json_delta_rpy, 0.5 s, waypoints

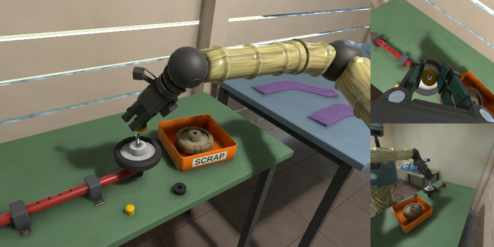R 785 -197 222, 61 2 -79, 3 -100 0, 35. Camera 347 275 628, 43 -72 -54, -82 -56 9

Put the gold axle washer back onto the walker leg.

{"arm": {"position": {"x": 10.8, "y": -4.5, "z": -16.0}, "rotation": {"roll": -0.2, "pitch": -0.5, "yaw": -0.5}, "grip": 0.00}}
